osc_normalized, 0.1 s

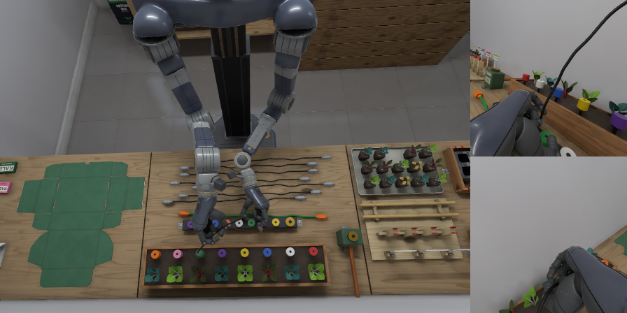R 674 -29 281, 57 51 -64, 66 -75 0, 0, tips 17 38 106, 19 56 107, 6 44 74, -10 40 66, -21 39 60. L 602 64 60, 83 -28 -49, -47 -82 -33, 24, tips 16 -20 106, 17 -74 108, 6 -44 74, -10 -40 66, -21 -39 59. Base. Camera 760 57 1143, -37 -4 -93, 2 100 -5

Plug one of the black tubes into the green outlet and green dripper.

[0.000, 0.000, 0.000, 0.000, 0.000, 0.000, 0.99, 0.000, 0.000, 0.000, 0.000, 0.000, 0.000, 0.000, 0.000, 0.000, 0.000, 0.000, 0.000, 0.000, 0.000, 0.000, 0.000, 0.000, 0.000, 0.000, 0.000, 0.000, 0.51, 0.000, 0.000, 0.000, 0.000, 0.000, 0.000, 0.000, 0.000, 0.000, 0.000, 0.000, 0.000, 0.000, 0.000, 0.000, 0.000, 0.000, 0.000]
